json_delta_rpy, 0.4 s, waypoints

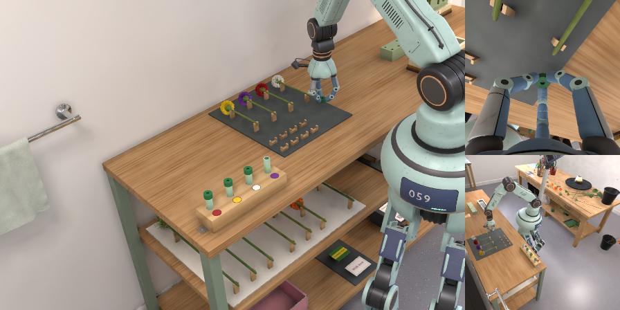R -273 -441 44, 0 -1 -100, -94 33 0, 17, tips 0 -16 146, 14 7 146, -16 9 146. Base. Camera 1223 198 1001, -67 -46 -59, -51 86 -10

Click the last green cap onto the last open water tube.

{"arm": {"position": {"x": 142.2, "y": 8.7, "z": 46.3}, "rotation": {"roll": -4.5, "pitch": 1.9, "yaw": -0.5}, "grip": 0.02, "thumb": {"thumb_x": 0.0, "thumb_y": 10.2, "thumb_z": -4.9}, "index": {"index_x": -14.2, "index_y": -7.8, "index_z": -8.1}, "middle": {"middle_x": 13.9, "middle_y": -8.2, "middle_z": -7.8}}, "base": {"forward": 0.0, "left": 0.1, "turn_left": 0.0}}
